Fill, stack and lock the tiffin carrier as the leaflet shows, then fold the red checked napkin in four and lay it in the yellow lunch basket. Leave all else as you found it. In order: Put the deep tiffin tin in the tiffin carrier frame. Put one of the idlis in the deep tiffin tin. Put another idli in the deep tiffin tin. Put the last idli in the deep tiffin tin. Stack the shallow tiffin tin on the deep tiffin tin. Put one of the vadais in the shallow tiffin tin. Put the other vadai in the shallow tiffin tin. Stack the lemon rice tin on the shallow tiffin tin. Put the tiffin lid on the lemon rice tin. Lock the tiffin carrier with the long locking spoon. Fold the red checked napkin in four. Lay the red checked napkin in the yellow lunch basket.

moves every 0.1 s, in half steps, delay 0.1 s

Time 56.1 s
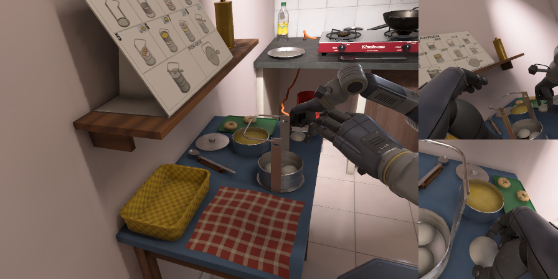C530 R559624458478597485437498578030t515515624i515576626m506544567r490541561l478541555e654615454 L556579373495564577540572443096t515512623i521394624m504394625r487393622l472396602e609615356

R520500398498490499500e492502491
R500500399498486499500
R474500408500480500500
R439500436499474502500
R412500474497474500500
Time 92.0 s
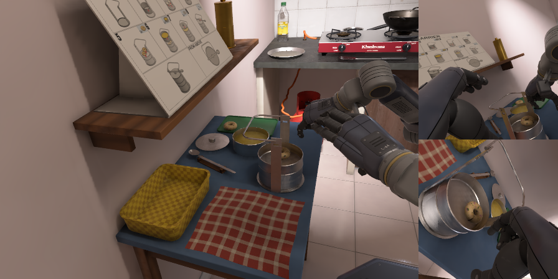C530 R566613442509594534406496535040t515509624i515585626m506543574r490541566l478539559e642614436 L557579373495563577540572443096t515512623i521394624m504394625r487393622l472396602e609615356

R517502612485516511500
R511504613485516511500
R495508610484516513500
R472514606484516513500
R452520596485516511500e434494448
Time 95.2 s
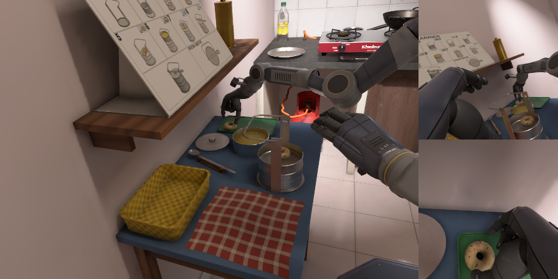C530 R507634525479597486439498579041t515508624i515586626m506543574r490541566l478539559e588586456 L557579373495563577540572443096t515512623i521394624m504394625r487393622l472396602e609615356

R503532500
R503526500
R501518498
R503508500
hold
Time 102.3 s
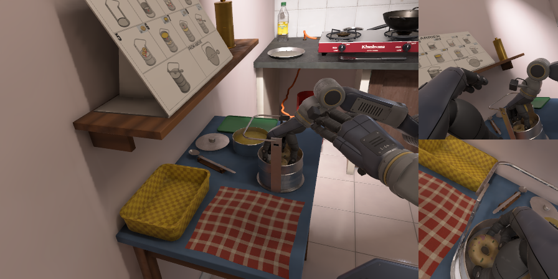C530 R536627430489596476407498537033t514514624i515579626m506544567r490541560l478540554e637612429 L556579373495563577540572443096t515512623i521394624m504394625r487393622l472396602e609615356

Rt500503500i500497500
Rt499500500i500499500
Rt500498500i500502500
Rt500497500i500503500
Rt500496500i500504500
Ri500504500m500500501r500500501l500500501
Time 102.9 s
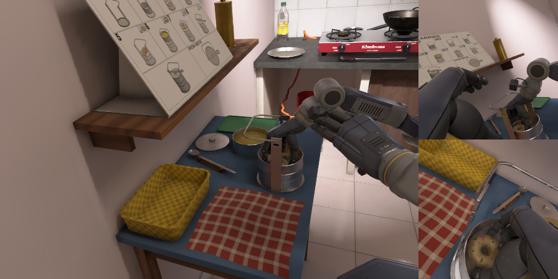C530 R536627430489596476407498537037t515512624i515582626m506544567r490541560l478540554e637612429 L556579373495563577540572443096t515512623i521394624m504394625r487393622l472396602e609615356

Rm500499504r500499503l500500502
Rm500499505r500499505
R503496500m500500505l500500502
R504488498e495496485
R507474498r500500502l500500502e490492481
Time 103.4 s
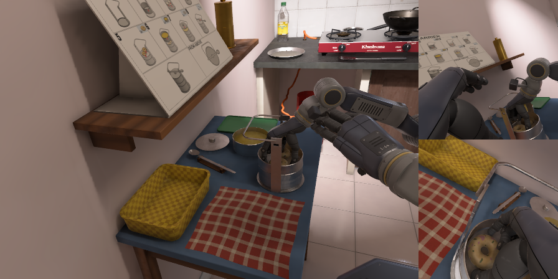C530 R537626430489597476407498537041t515509624i515585626m506543573r490540564l478540556e637612428 L556579373495563577540572443096t515512623i521394624m504394625r487393622l472396602e609615356

R510460498m500500501e486492483
R510458498l501500501e485492484
R508468499e488492487
R506482500l501499501e491494492
R503492500e494498498
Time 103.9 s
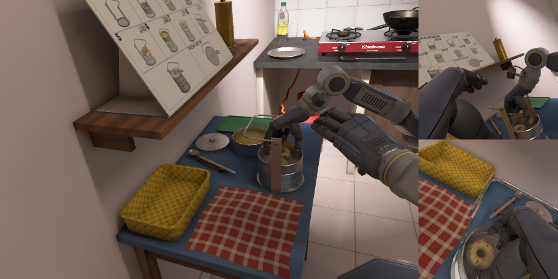C530 R538618429489596476407498537041t515509624i515585626m506544574r490540566l478540558e635610424 L556579373495563577540572443096t515512623i521394624m504394625r487393622l472396602e609615356

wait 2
Rl500500501
Rt500499500i501502499m500500501
Rt500488500i501514497m499504513r500499505l500499502
Rt499473496i503527493m498525534r499509529l501498514
Rt500463487i505535486m498564537r495546547l497520540
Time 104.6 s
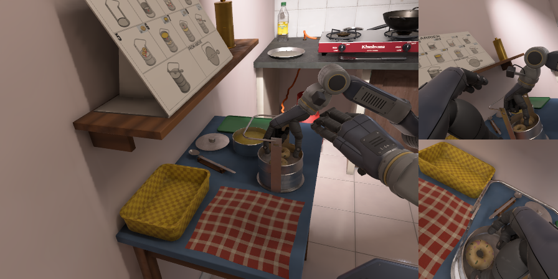C530 R538617429489597476407498537046t514506625i515589625m506544578r490540567l478539560e634610424 L556579373495563577540572443096t515512623i521394624m504394625r487393622l472396602e609616356

Rt499468484i505530485m499578519r495576536l492562538
Rt499482487i503518489m500556501r499574509l490584507
Rt501493493m500525494l491563484
Rt501498496m500510495r502517493l498528480
Rt500499498r501510495l501508491
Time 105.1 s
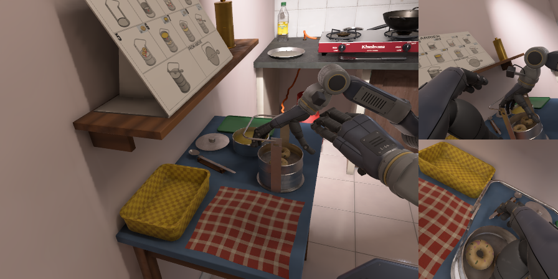C530 R538617429489597476407498537096t514465608i521629608m504625611r487621610l469617592e634610424 L556579373495563577540572443096t515512623i521394624m504394625r487393622l472396602e609616356

R506494502501500498500t501500500i501499500m500502499r500505497l502502497
R512486505501498498500l501500500
R520470507503494500500
R535452509507488498500
R539438523510484498500
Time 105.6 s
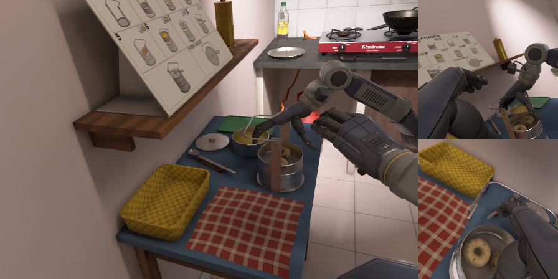C530 R540614430490597477406498535096t515464607i521628608m504629609r487629605l469624584e633610423 L556579373495563577540572443096t515512623i521394624m504394625r487393622l472396602e609616356

R533430542513482498500
R513438561511482496500
R484454579510482498500
R465476589510484498500
R458498591510486498500e426468521
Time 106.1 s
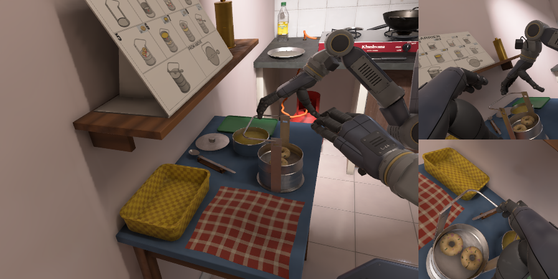C530 R545598443495599486402498519096t515464607i521628608m504629609r487629605l470624584e619604421 L557579373495563577540572443096t515512623i521394624m504394625r487393622l472396602e609616356

R459522584510486498500
R464546572508488499500
R468562565506490500500
R469570558506490500500
R469572555507490501500
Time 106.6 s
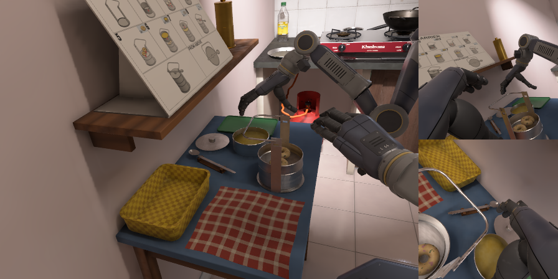C530 R534606465499600493400499507096t515464607i521628608m504629609r487629605l470624584e607600429 L556579373495563577540572443096t515512623i521394624m504394625r487393622l472396602e609616356

R469572555507490501500
R473568553506492500500
R475560547506492500500e486494522
R479546537506494500500
R486530525504496501500
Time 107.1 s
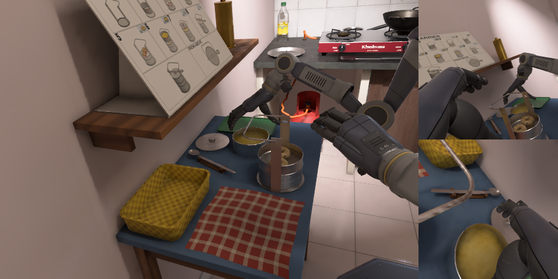C530 R525625480500600498400500497096t515464607i521628608m504629609r487629605l470624584e604601437 L556579373495563577540572443096t515512623i521394624m504394625r487393622l472396602e609615356

R495516512
R500506503
hold
hold
R503504500
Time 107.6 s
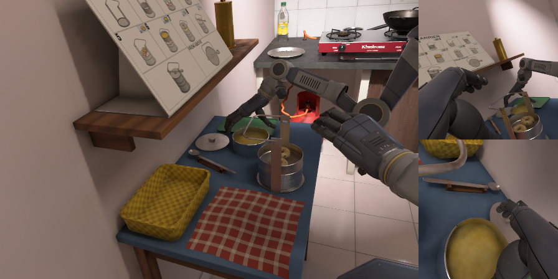C530 R523630484500600500400500495096t515464607i521628608m504629609r487629605l470624584e603600439 L557579373495563577540572443096t515512623i521394624m504394625r487393622l472396602e609615356

R501512498
R501524498
R501530498
R503526500
R503518500
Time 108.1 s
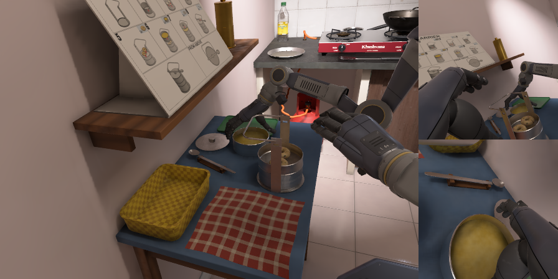C530 R523635483500600500400500495096t515464607i521628608m504629609r487629605l470624584e605601439 L556579373495563577540572443096t515512623i521394624m504394625r487393622l472396602e609615356

hold
hold
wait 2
Rt500504503i500497503m500496503r500497503l501497504
Rt500511509i500489509m500488510r500489509l502490510
Rt500512510r500489509l502490510
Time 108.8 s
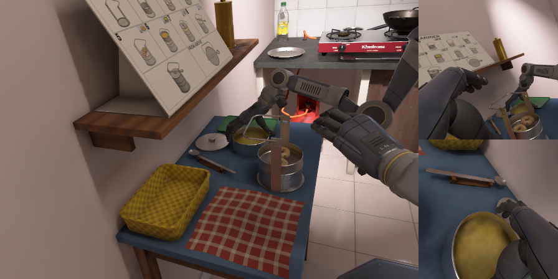C530 R523637483500600500400500495096t515466609i521627609m504627611r487628607l470622587e606602439 L556579373495563577540572443096t515512623i521394624m504394625r487393622l472396602e609615356

Rt500505505i500489508m500488508r500489509l501490509
R500502500t500500499i499499500m500499499r500496503l500498502
Rt500502499i499499500
Rt500507503i500497501m500499500r500498501l500499501
Ri500497502
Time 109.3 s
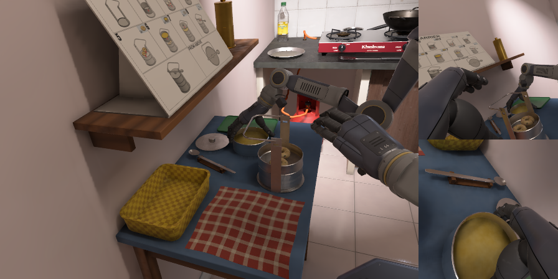C530 R523637483500600500400500495096t515469611i521620615m504620617r488616616l471613596e606602439 L556579373495563577540572443096t515512623i521394624m504394625r487393622l472396602e609615356

Rm500497502r500499500
Rt499504502i500495503m500496502r500497501l500498501
Ri500494503m500495502
Rt498503502i500493504
Rt497504502i500492504m500494502
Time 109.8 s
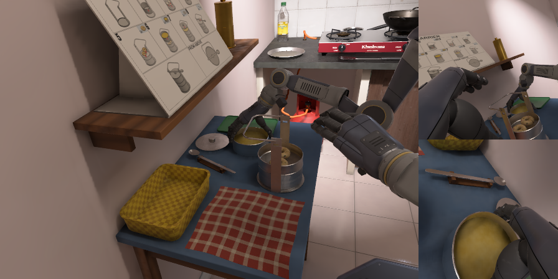C530 R523637483500600500400500495096t516475616i521620615m504619618r487616616l472610598e606602439 L557579373495563577540572443096t515512623i521394624m504394625r487393622l472396602e609615356

hold
Rt498505502i500491504r501496502
R503500500
R503492500t498506502i500490504m500493502r501494502
R503484500t498507503r501493502
R500476500
R500474500t497509503i499490504m501492502
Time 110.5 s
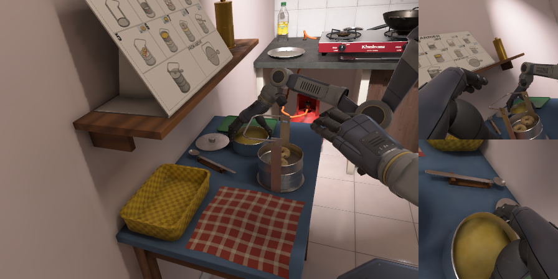C530 R523635483500600500400500495096t516476616i522619616m504619618r487615617l471610598e605602439 L556579373495563577540572443096t515512623i521394624m504394625r487393622l472396602e609615356

R503480500
Rt496511504i499489505
hold
Rt496511504i499487505m501491502r501493503
hold
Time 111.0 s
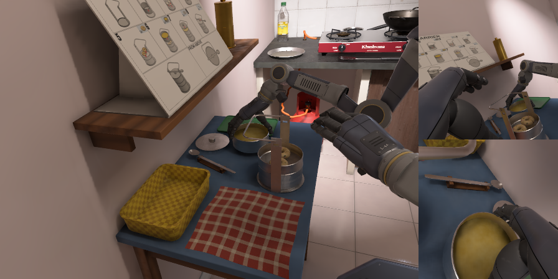C530 R523632483500600500400500495096t515476617i522619616m504619618r487615617l471610598e605601439 L556579373495563577540572443096t515512623i521394624m504394625r487393622l472396602e609615356

Rt497513504i498486505m501490502r501492503
Rt497514505r501491503
R500496500
Rt497516506i498485506m501490503r502490503
R501496498
Rt497518506i498484506m501489503
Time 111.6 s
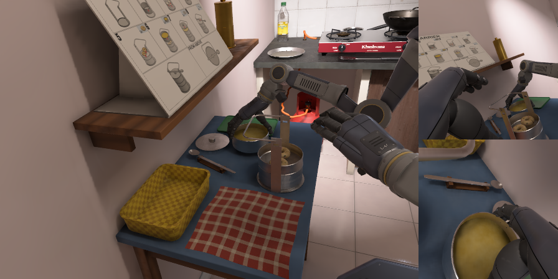C530 R523632483500600500400500495096t516476617i522618616m504618618r487615617l471610598e604601439 L556579373495563577540572443096t515512623i521394624m504394625r487393622l472396602e609615356

Rt497520506m501490502
R510494498502502501500
R521488494502506501500
R539480486500510500500e525514480
R562472477500516500500e546522474
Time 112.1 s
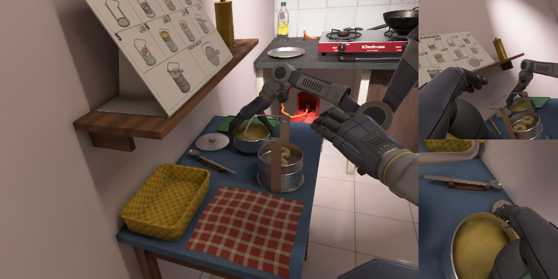C530 R525632483500600500400500498096t516476617i522618616m504618619r487614617l471610598e606602438 L556579373495563577540572443096t515512623i521394624m504394625r487393622l472396602e609615356

R583466468499522502500t495519506i498483506m501489502r502490504e569532475
R593462466499526502500e582534481
R598460466498528499500
R600458467498528499500t495518506r502487504
R596460462498526499500
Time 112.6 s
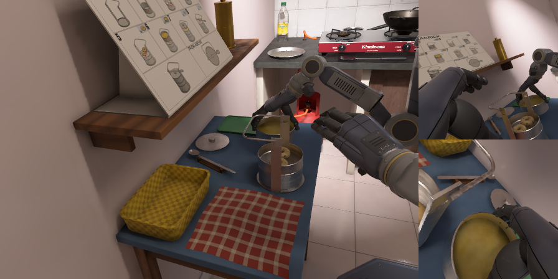C530 R546623475499600500402499518096t516476617i522618617m504618619r487614618l471610598e626610433 L557579373495563577540572443096t515512623i521394624m504394625r487393622l472396602e609615356

R591462449498520499500
R582464436498514499500i498484505r503489504
R569466420498508499500
R554472407498500499500
R538478398501494498500t496518505r502491503
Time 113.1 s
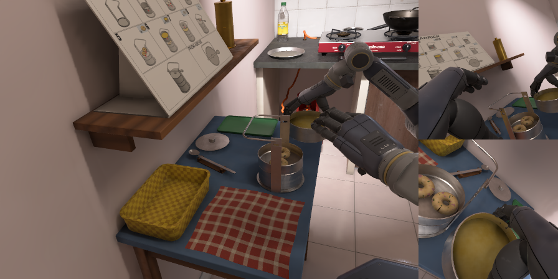C530 R568613459498600500406498534096t515475617i522617617m504618619r487614618l471610598e650615445 L557579373495563577540572443096t515512623i521394624m504394625r487393622l472396602e609615356

R525482392501490498500
R516484387498490499500
R493486401498496499500
R455492427498506499500t495516505i497483506m501488503r503489503e459490409
R426498463500516500500e453482404
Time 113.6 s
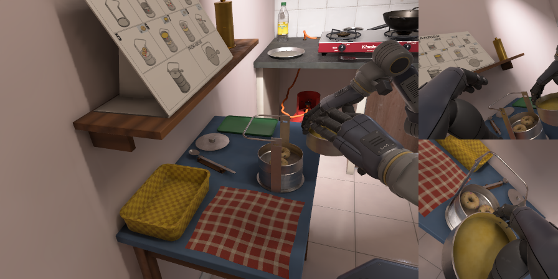C530 R573608431498600500404499529096t516477617i522618616m504618618r487615618l471610598e648615442 L557579373495563577540572443096t515512623i521394624m504394625r487393622l472396602e609615356

R413504499500524500500
R424506521499524502500t495516505r503488504
R449504522499518502500
R475500513
R492498506500504503500
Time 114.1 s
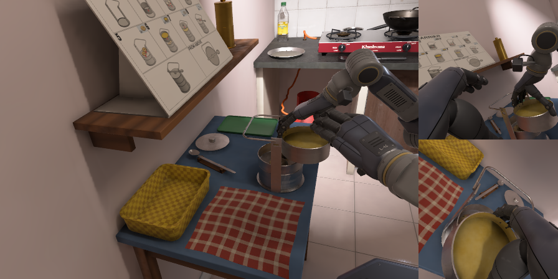C530 R554610429499600499411499546096t516476617i522618616m504618619r487614618l471610598e636610424 L556579373495563577540572443096t515512623i521394624m504394625r487393622l472396602e609615356

hold
hold
hold
hold
hold
R504498501
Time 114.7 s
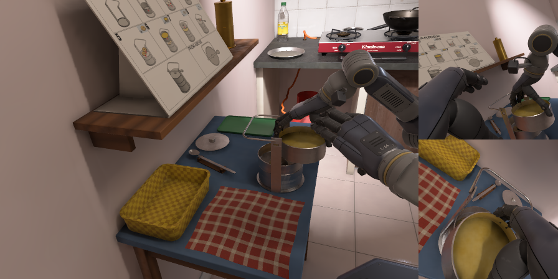C530 R552610430498600499412498547096t516476617i522618616m504618619r487614618l471610598e635610424 L556579373495563577540572443096t515512623i521394624m504394625r487393622l472396602e609615356

hold
hold
hold
R492498506501500498500
R481502510503500497500
R468502515502500494500
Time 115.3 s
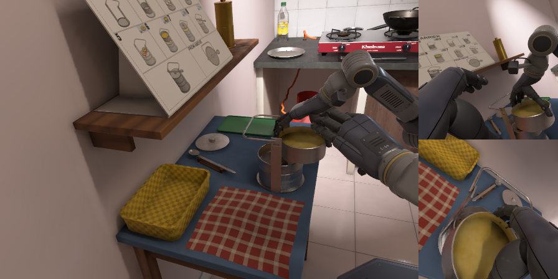C530 R552610430498600500412499547096t516476617i522618616m504618619r487614618l471610598e635610424 L557579373495563577540572443096t515512623i521394624m504394625r487393622l472396602e609615356

R457502519501500493500
R453500520500500494500
R459500517498500496500
R473504513
R488510508t494516505i498482506
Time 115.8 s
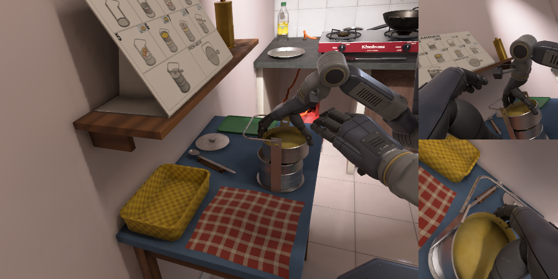C530 R541611435504600500412504547096t516476617i522618616m504618619r487614618l471610598e624605419 L556579373495563577540572443096t515512623i521394624m504394625r487393622l472396602e609615356

R496508505
R499504502500500503500
R502502501503500505500
R506500500502500507500
Re511504499
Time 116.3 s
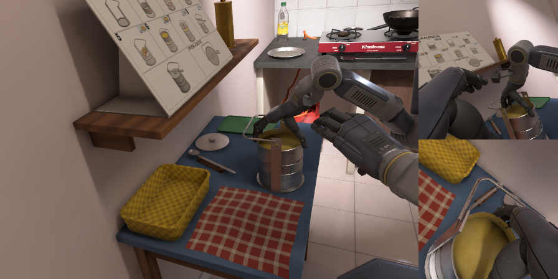C530 R538614436503600501412502547096t516476617i522618616m504618619r487614618l471610598e625606420 L556579373495563577540572443096t515512623i521394624m504394625r487393622l472396602e609615356

hold
hold
R502500501t498513505i498486505m501491502r502491503
Rt498504502i499496502m500497501r501497501
Rt499500500i500501500m500501500r500501500l500501499
R503498500t499499498i500502498m500502498r500502499l500502498
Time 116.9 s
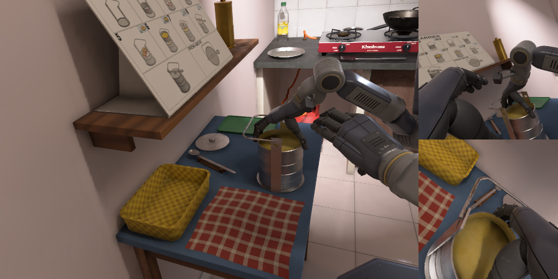C530 R538614436501600501412500547096t517475617i522618616m504618619r487614618l471610598e626606420 L556579373495563577540572443096t515512623i521394624m504394625r487393622l472396602e609615356

Rt500497497i500502497m500503497r500503498l500504497
Rt499496497i500503497m500504497r500503497l500505497
Rt498494495i499507495m500505495r501510491l499508492
Rt499496497i499504498m500503497r500507494l499507493
Ri499500500r500505495
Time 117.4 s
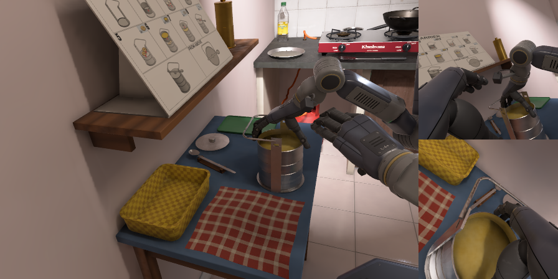C530 R538614435501600501412501547096t515470613i522624612m504624615r487621613l471616593e626606420 L556579373495563577540572443096t515512623i521394624m504394625r487393622l472396602e609615356

R504492501t500501500r500501499l500501500
R504484501i500499501l501500500
R506470500
R507462498
R506468500502500501500
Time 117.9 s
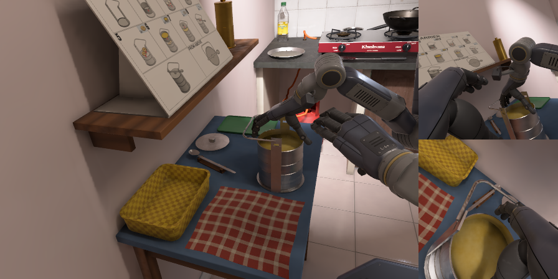C530 R539611435501600501412501547096t515469611i521624612m504625613r488626609l471620589e624605419 L556579373495563577540572443096t515512623i521394624m504394625r487393622l472396602e609615356

R504478501
hold
hold
hold
Rt500500501i500499501
R503498500t500504504i501495505m500497503r500491504l500499502
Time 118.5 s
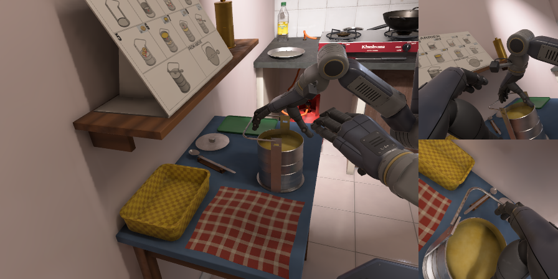C530 R539606435501600501412500547096t515469611i521624612m504625613r488626609l471621588e622604418 L556579373495563577540572443096t515512623i521394624m504394625r487393622l472396602e609615356

Rt502510508i502489509m501491507r500459507l501479514
Rt502515509i502487509m502486510r501423483l505443514
Rt501514507i501487507m502485509r502430459l508424485
Rt501509504i501491504r501461453l506444458
Rl503477463
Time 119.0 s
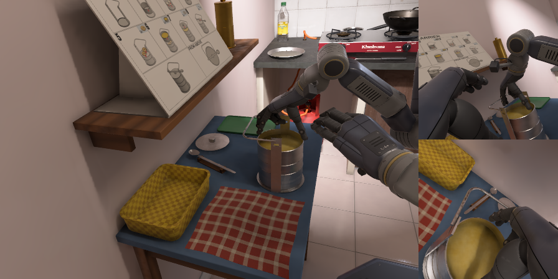C530 R539606435501600501412500547096t516485622i523609623m506609624r489544584l477548591e622604417 L556579373495563577540572443096t515512623i521394624m504394625r487393622l472396602e609615356

Rr501498493l500497481
Rt499501500r501500498l501500497
Rr500500498l501500498
Rt499500500r500500498l501500498
Rr500500499
Rt499500500
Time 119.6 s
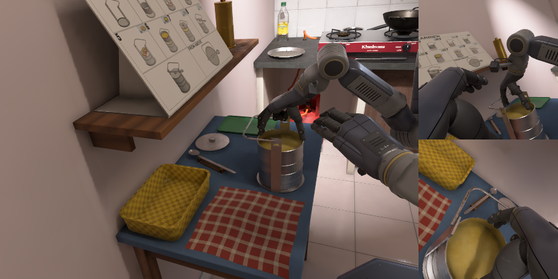C530 R539606435501600501412500547096t516488623i524606624m506607625r490540567l479538561e622604417 L556579373495563577540572443096t515512623i521394624m504394625r487393622l472396602e609615356

Rl500501499
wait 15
R501492511t500514501i500487501m500491500
R500482524500498500500t500518501i500483501m500487500
R497466543t500516501i500486501m500488500
R496452560500498503500t500514500i500487500m500488500
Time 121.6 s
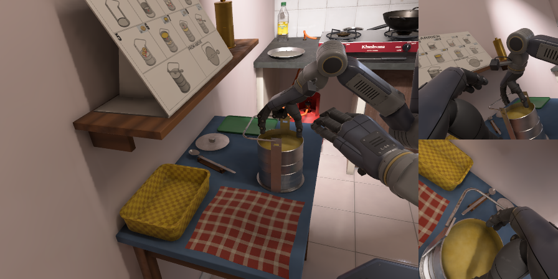C530 R539604437501600501411500546082t515500624i524594625m506598625r490540566l479539560e621603417 L556579373495563577540572443096t515512623i521394624m504394625r487393622l472396602e609615356

R494440574500496503500t500513500i500487500m500488500e446470498
R493440581502494504500t500505500i500489500m500488500e439466503
R488476587500492506500t500503500i500495500m500489500
R478518589502492507500t500502500i500498500m500495500
R463544582502494507500t500503500m500496500
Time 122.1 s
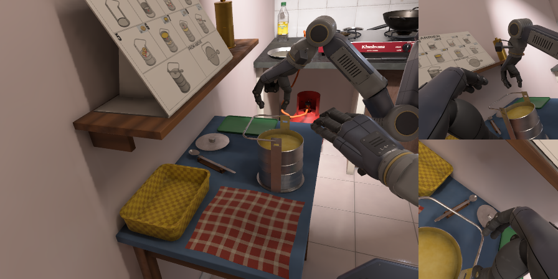C530 R536592457498600502409497542049t515514624i524577625m506580625r490540566l479539560e607597419 L556579373495563577540572443096t515512623i521394624m504394625r487393622l472396602e609616356

R450556570502494504500t500508499i499495499m500497499r500501499l500500499
R437560557t500501500i500499500m500499500l500500499
R430558548500500503500t500507500i500497500m500496500
R427556545500500503500t500498501i500502501m500501501l500500501e472484523
R428556546i500502500r500500501e466480527
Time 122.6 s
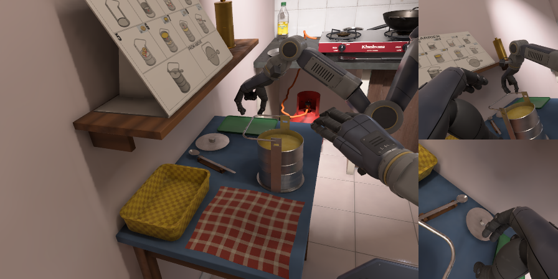C530 R521606476495600502408494538040t515520624i524574625m506575625r490541566l479539559e602597429 L556579373495563577540572443096t515512623i521394624m504394625r487393622l472396602e609615356

R428556549t500496500m500502500e464478532
R430556550
R428556549
R430556548
R435552544
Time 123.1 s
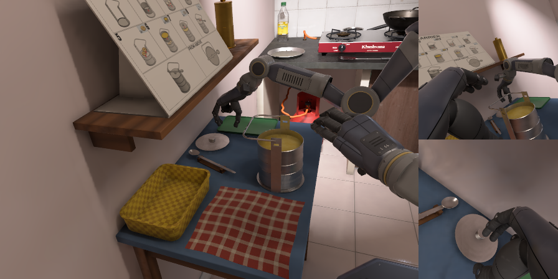C530 R501622490495600502408494538044t515517624i524576625m506576625r490541566l478539560e592590439 L556579373495563577540572443096t515512623i521394624m504394625r487393622l472396602e609616356

R442544537
R458532527
R476518516
R490508505
R497500500
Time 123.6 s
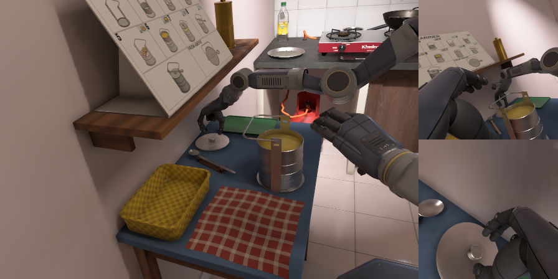C530 R488633499495600502408494538044t515517624i524576625m506576625r490541566l478539560e584581453 L556579373495563577540572443096t515512623i521394624m504394625r487393622l472396602e609616356

hold
hold
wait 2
R503498497
hold
hold
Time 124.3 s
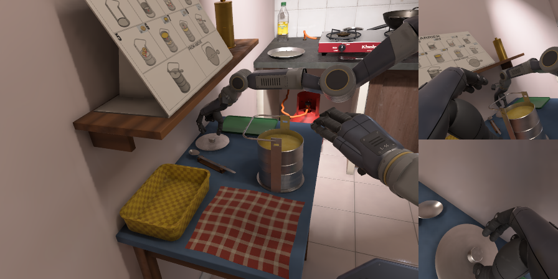C530 R487633499494600503408493538044t515517624i524576625m506576625r490541566l478539560e584580454 L556579373495563577540572443096t515512623i521394624m504394625r487393622l472396602e609616356

hold
R503506500
R503514500
R503524500500498503500
R503528500
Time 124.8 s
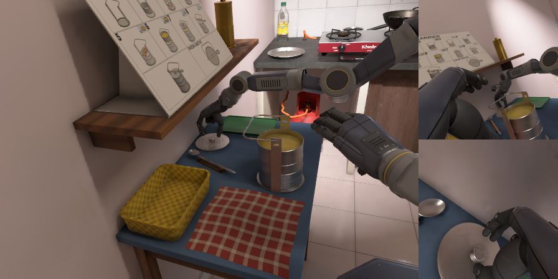C530 R487635499494600503408493538044t515517624i524576625m506576625r490541566l478539560e584581454 L556579373495563577540572443096t515512623i521394624m504394625r487393622l472396602e609616356

R504524501
R503516500
hold
R503500500
hold
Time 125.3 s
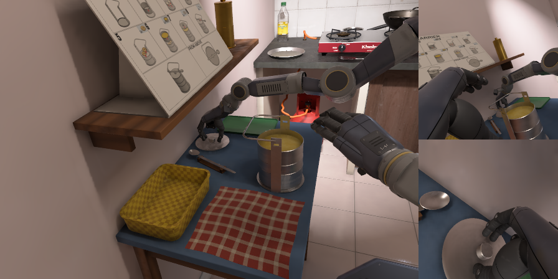C530 R487640499493600503408492537044t515517624i524576625m506576625r490541566l478539560e585582455 L556579373495563577540572443096t515512623i521394624m504394625r487393622l472396602e609615356

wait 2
Rt500504500i500496500m500496500
Rt500512500i500488500m500488500
Rt500512500m500488500
Rt500511500i500488500m500488500
Rt500509500i500495500m500495500
Rt500497500i500495500m500500499
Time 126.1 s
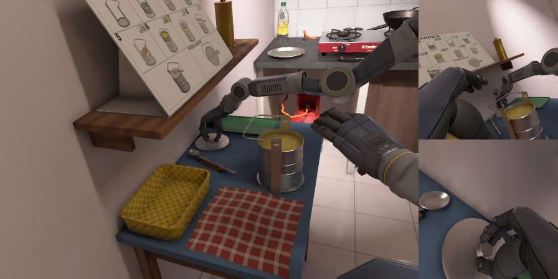C530 R487640499493600503408492537021t515528624i524564625m506564626r490541566l478539560e585582455 L556579373495563577540572443096t515512623i521394624m504394625r487393622l472396602e609616356

R503500500t500505498i499498499m500496498r500500499l500500499
Rt501516494i498493497m500490496r500500497l501500497
Rt503526491i498490496m499488495
Rt502520493i499492497m499490496r500500497l501500497
Rt502519494r500500497l501500497
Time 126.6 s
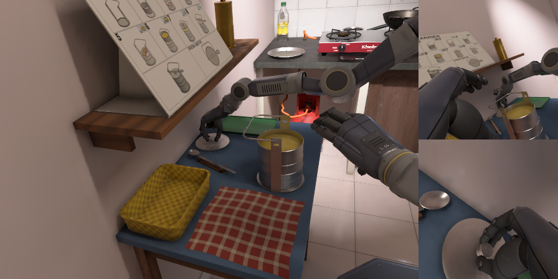C530 R487640499493600503408492537017t515530624i523561625m506563625r490541564l479539558e585582455 L556579373495563577540572443096t515512623i521394624m504394625r487393622l472396602e609616356

hold
Rt501518494r500500497l500500498
Rl500500498
Rr500500497l500500498
hold
Rr499501498l500501498
R503494500
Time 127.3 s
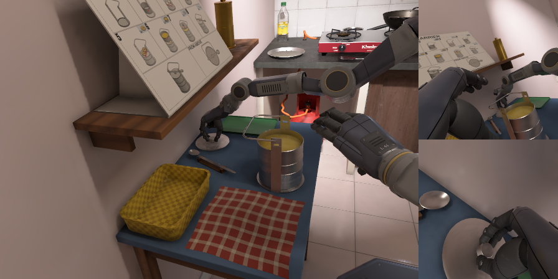C530 R487640499493600503408492537017t515530624i524561625m506563625r491540558l479539553e585582455 L556579373495563577540572443096t515512623i521394624m504394625r487393622l472396602e609616356

R503484500
R503478500r500501499l500501499
R503476500
R503482500
R503490500t501521493i498491497m500489496r500501499l500501500
